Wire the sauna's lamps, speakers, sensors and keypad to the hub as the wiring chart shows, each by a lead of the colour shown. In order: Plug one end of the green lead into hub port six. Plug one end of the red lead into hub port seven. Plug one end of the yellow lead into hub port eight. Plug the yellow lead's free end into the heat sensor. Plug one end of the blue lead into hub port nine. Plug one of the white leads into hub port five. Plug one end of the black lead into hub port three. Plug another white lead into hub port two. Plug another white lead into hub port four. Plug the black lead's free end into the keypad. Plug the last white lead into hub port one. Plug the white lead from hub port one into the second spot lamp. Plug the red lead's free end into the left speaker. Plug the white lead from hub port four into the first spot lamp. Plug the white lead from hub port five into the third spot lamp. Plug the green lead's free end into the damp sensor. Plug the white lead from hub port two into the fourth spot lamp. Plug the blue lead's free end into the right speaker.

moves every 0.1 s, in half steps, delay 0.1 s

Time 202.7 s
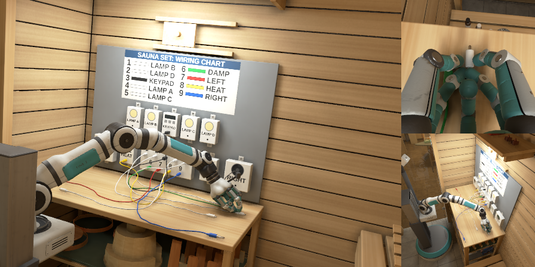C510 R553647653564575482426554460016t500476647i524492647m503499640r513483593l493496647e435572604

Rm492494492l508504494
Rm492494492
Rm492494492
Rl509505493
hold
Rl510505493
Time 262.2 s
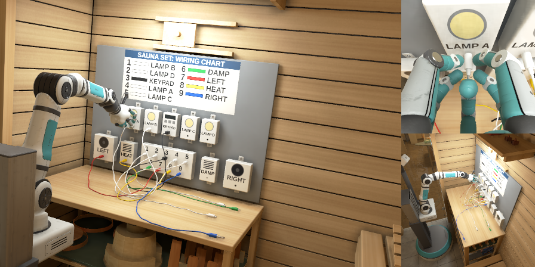C510 R421582731530556577536569437025t500476647i524492647m510513646r513483593l484495646e380533584

R498454442506500500500
R514444420514502504500
R537456416519506507500
R560472423521510509500
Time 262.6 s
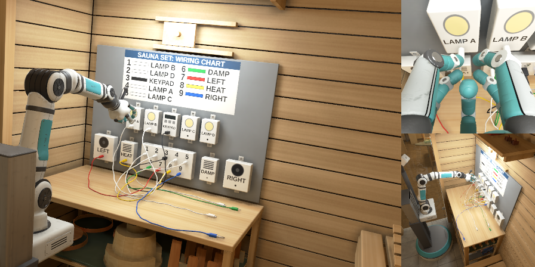C510 R425571714530548583531577444025t500476647i524492647m510513646r513483593l484495646e377529568

R574486432521514509500
R576500444519516507500
R568506453518516506500
R567510459517518504500
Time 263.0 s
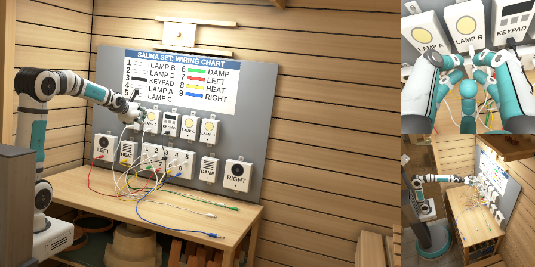C510 R439571704536539585522585452025t500476647i524492647m510513646r513483593l484495646e375529559

R579514457518524503500
R585518455518526503500
R573518462514524501500
R561516470510522499500
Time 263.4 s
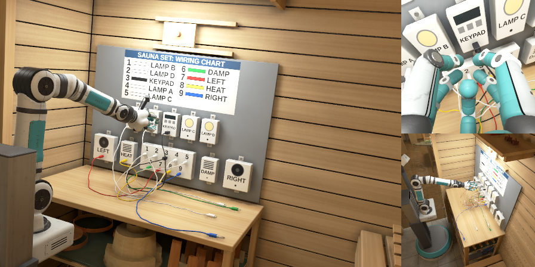C510 R456574696550529582513591460025t500476647i524492647m510513646r513483593l484495646e376529559

R555516472507522499500
R561518470507526499500
R569520467509532498500
R574520466507536499500
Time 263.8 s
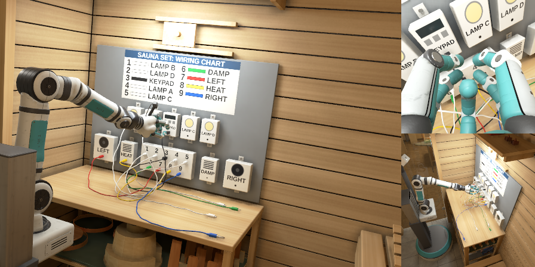C510 R470578690565524572506593464025t500476647i524492647m510513646r513483593l484495646e378529563

R574520466504536499500
R571518469502536499500
R568518472500538500500
R565518474498538501500
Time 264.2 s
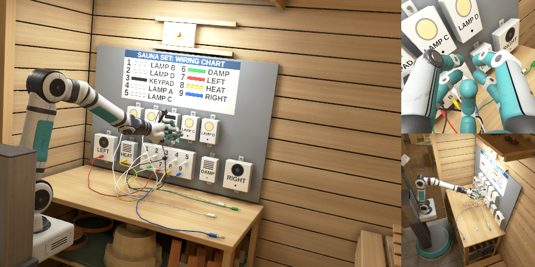C510 R486582682583523552496594466025t500476647i524492647m510513646r513483593l484495646e383530571

R563516475497536503500
R562516477497536505500
R560518475495536507500
R559522476495534510500
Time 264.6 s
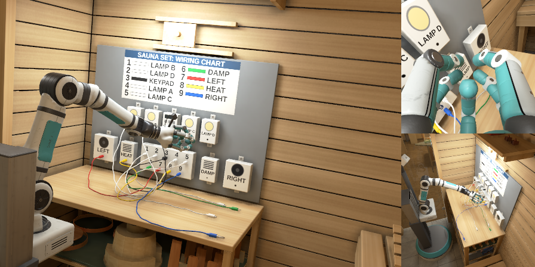C510 R500587677592527527483592465025t500476647i524492647m510513646r513483593l484495646e390533580

R557526481493534511500
R555534482493534514500
R551542486494532515500
R545548488493530516500
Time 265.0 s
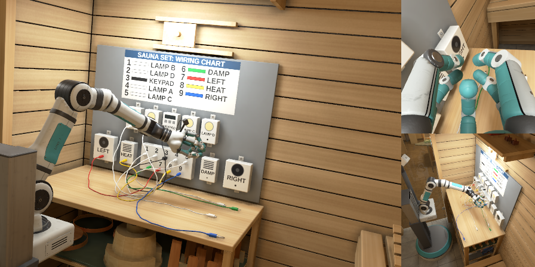C510 R513595673593538502465588468025t500476647i524492647m510513646r513483593l484495646e399539592

R538556492491528521500
R531564497494526524500
R525568502494522526500
R514574507493520529500
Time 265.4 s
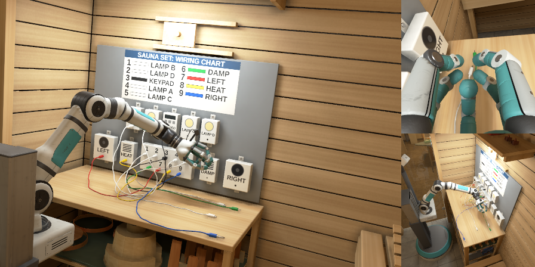C510 R520610672583553481444578471025t500476647i524492647m510513646r513483593l484495646e409550604

R505578512495518531500
R500580516496514532500
R497580515497512531500
R496568511498508525500
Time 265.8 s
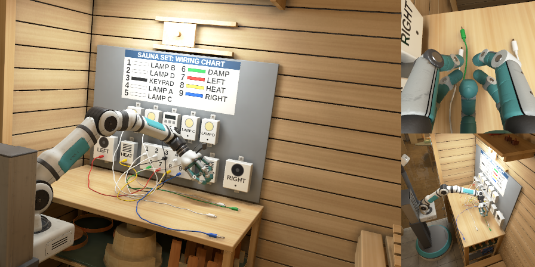C510 R519628675565570470424560477025t500476647i524492647m510513646r513483593l484495646e418564614

R496550508497504515500
R495526504498500507500
hold
R499498498
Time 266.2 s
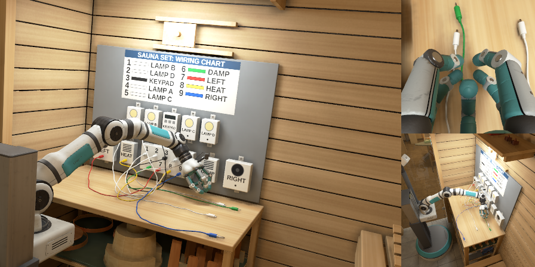C510 R519636676559574468419554477025t500476647i524492647m510513646r513483593l484495646e420570617

hold
R503500497
R526506496502500499500
R554516496504500499500
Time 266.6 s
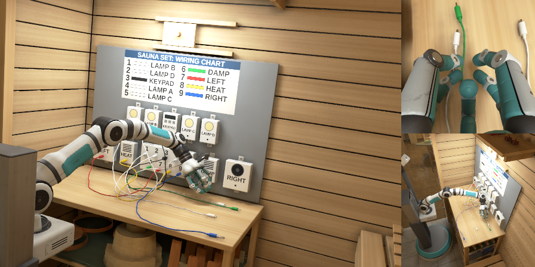C510 R521636676559574469419554477025t500476647i524492647m510513646r513483593l484495646e422572617

R566524497506500498500
R563524497505500496500
R546528498505500496500
R527534498505500496500
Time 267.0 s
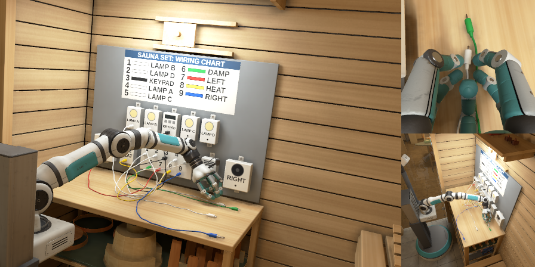C510 R534643676560575471420556479025t500476647i524492647m510513646r513483593l484495646e429583619

R513526500505500496500
R503514500
R499506498
hold
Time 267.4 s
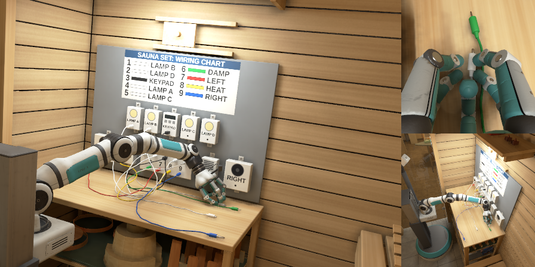C510 R536647676561574472421558481025t500476647i524492647m510513646r513483593l484495646e430585619

Rm500501501
hold
hold
Rm499501501
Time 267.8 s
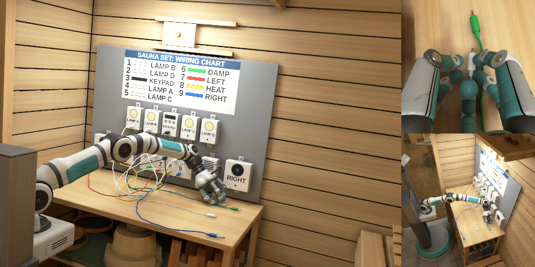C510 R536647676561574472421558480025t500476647i524492647m510513646r513483593l484495646e430585619

Rm499502501
R496500498
Rm499503501
Rm500504501
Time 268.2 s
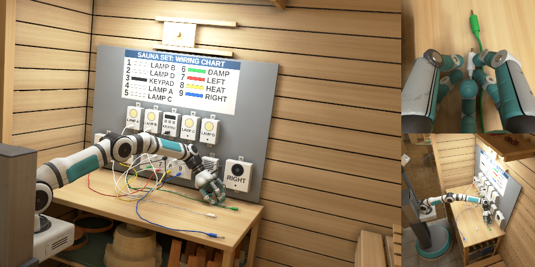C510 R536647676561574472421558480024t500476647i524492647m509512647r513483593l484495646e430585619

Rm500506502
Rm500507502
Rm500508502
hold
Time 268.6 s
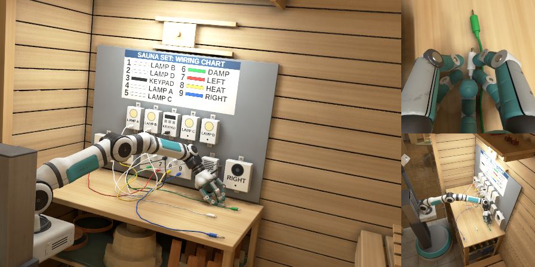C510 R536647676561574472421558480025t500476647i524492647m510513647r513483593l484495646e430585619

Rm500506502l507503500
Rm494494499l508503499
Rm494495500l509503498
Rm495496499l509503496
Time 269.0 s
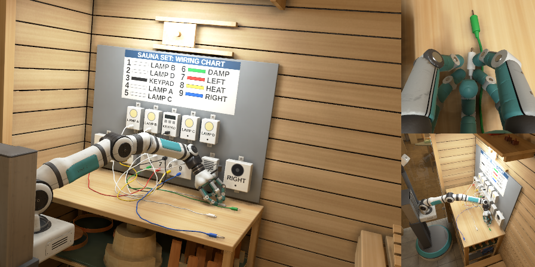C510 R536647676561574472421558480022t500476647i524492647m507509647r513483593l491497646e430585619

Rm497498499
Rm497498499l511504494
Rl513505491
R500498497l514506490
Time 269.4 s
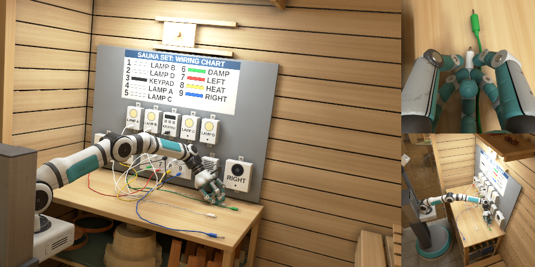C510 R536647676561574472421558480021t500476647i524492647m507509647r513483593l497498644e430585619

Rl513507490
Rl512508490
Rl511509490
Rl510509491
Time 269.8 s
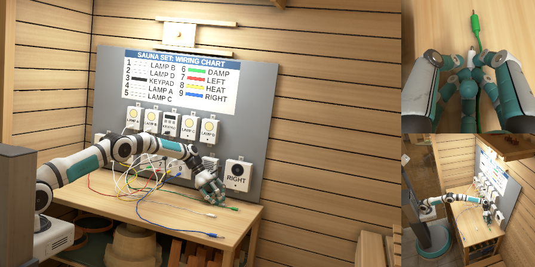C510 R536647676561574472421558480022t500476647i524492647m509509648r513483593l498499643e430585619

hold
hold
Rm495496497l505500495
Rm489488491l509500493
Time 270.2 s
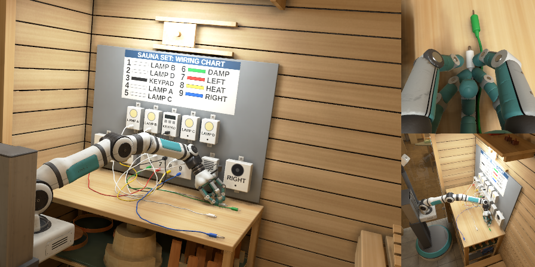C510 R536647676561574472421558480022t500476647i524492647m509509648r513483593l497500643e430585619

hold
Rm490491492l509503493
Rm491494494l508505493
Rm491494494
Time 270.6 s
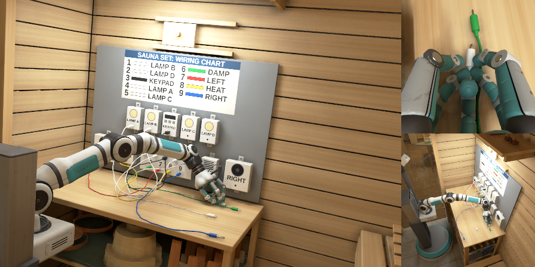C510 R536647676561574472421558480021t500476647i524492647m509506646r513483593l497497643e430585619

hold
hold
hold
Rm504506501l493498501
hold
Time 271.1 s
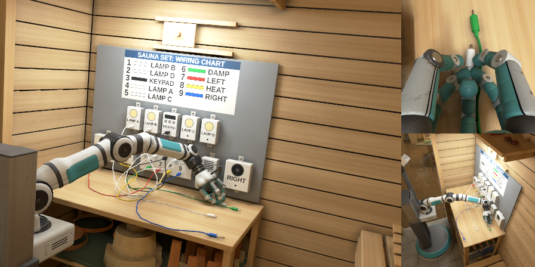C510 R536647676561574472421558480022t500476647i524492647m509507646r513483593l495497642e430585619

Rm505506501l493497501
Rm503505500l490497503
Rm499503500l493498503
Rm498501500l496500503
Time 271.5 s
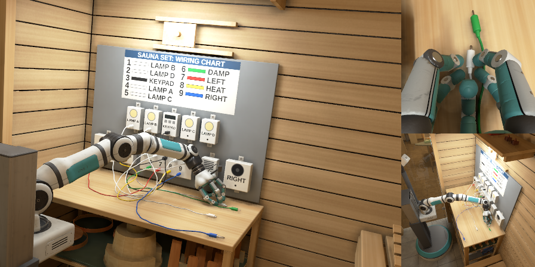C510 R536647676561574472421558480026t500476647i524492647m512513647r513483593l486494645e430585619

Rm497500500
Rm495501500
Rm494501500
Rm495502500
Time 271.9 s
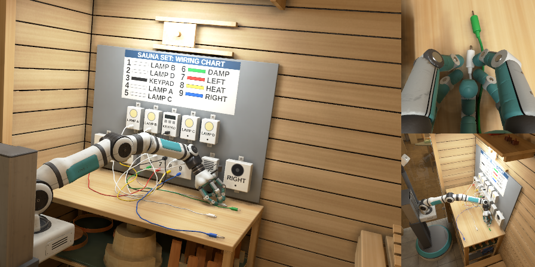C510 R536647676561574472421558480023t500476647i524492647m508512646r513483593l485495647e430585619

Rm497503500
Rm499505501
Rm502506501
Rm505507502
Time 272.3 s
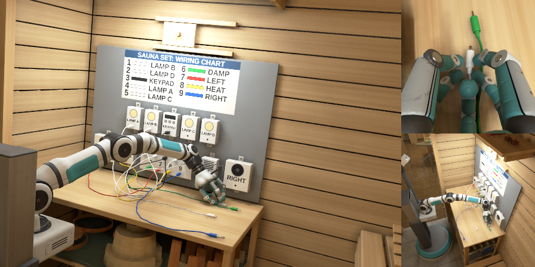C510 R536647676561574472421558480023t500476647i524492647m507512646r513483593l485495647e430585619

R497498497498498501500m507507503
R500498494494496505500m508507504
R504498492490494506500m507505504
R503498495493494504500m503503503
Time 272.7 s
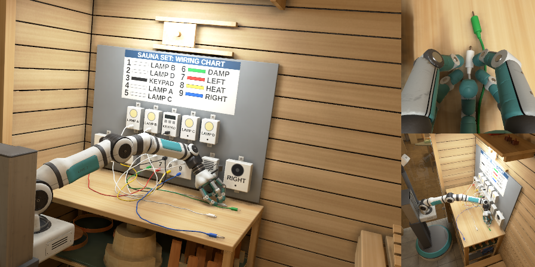C510 R536647676560574470420554475028t500476647i524492647m515515648r513483593l485495647e430587619

Rm498500502
Rm493497500
Rm488495497
Rm486494494
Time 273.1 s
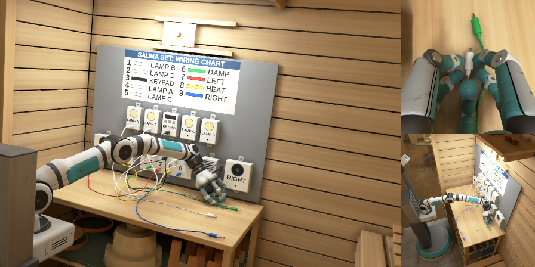C510 R536647676560574470420554474025t500476647i524492647m510512648r513483593l485495647e431587619

Rm490499495
R499498498m495498497l504501500
Rm498492497l509503498
Rm500492499l509503498
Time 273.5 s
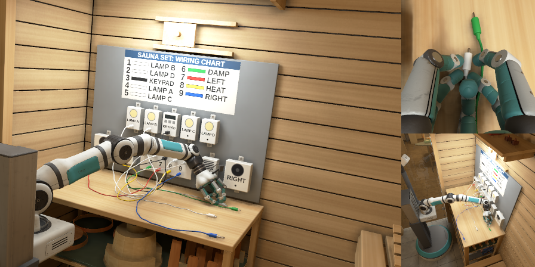C510 R536647676560574470420554474020t500476647i524492647m501509644r513483593l487495647e431587619

Rm501491498l510504496
Rm500488496l511507494
Rm499486494
Rm497489494l507505496
